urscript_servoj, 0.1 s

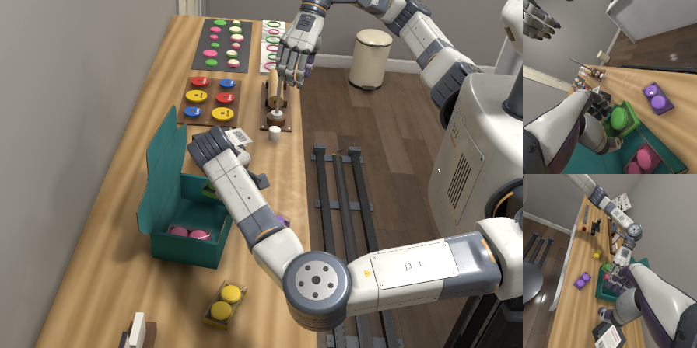R joints 116 83 -88 116 123 -80 -26, 402 -300 345, 0 0 -100, 42 91 0, 40, tips 15 19 124, 21 75 126, 4 74 125, -13 75 122, -27 77 110. L joints 75 11 -71 74 101 -68 -65, 551 -115 165, 18 -19 -97, 45 89 -9, 47, tips 15 -15 124, 21 -77 125, 4 -77 125, -13 -75 122, -28 -74 109. Torso joints 778. Camera 510 754 893, -3 -78 -62, -100 -2 7
servoj([2.0259, 1.4419, -1.5316, 2.0202, 2.1481, -1.4039, -0.4546]) # right
rq_move(148) # right
set_thumb([0.015, 0.019, 0.124]) # right
set_index([0.021, 0.075, 0.126]) # right
set_middle([0.004, 0.074, 0.125]) # right
set_ring([-0.013, 0.075, 0.122]) # right
set_little([-0.027, 0.077, 0.110]) # right
servoj([1.3065, 0.1852, -1.2452, 1.2885, 1.7609, -1.1793, -1.1385]) # left
rq_move(129) # left
set_thumb([0.015, -0.015, 0.124]) # left
set_index([0.021, -0.077, 0.125]) # left
set_middle([0.004, -0.077, 0.125]) # left
set_ring([-0.013, -0.075, 0.122]) # left
set_little([-0.028, -0.074, 0.109]) # left
set_torso([0.778])

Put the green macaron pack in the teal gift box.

servoj([2.0260, 1.4422, -1.5314, 2.0198, 2.1490, -1.4038, -0.4549]) # right
set_index([0.021, 0.074, 0.125]) # right
servoj([1.3183, 0.0896, -1.2724, 1.1437, 1.6782, -1.0754, -1.0291]) # left
rq_move(168) # left
set_thumb([0.015, -0.026, 0.122]) # left
set_index([0.021, -0.070, 0.125]) # left
set_middle([0.004, -0.074, 0.124]) # left
set_ring([-0.012, -0.073, 0.122]) # left
set_little([-0.028, -0.073, 0.109]) # left
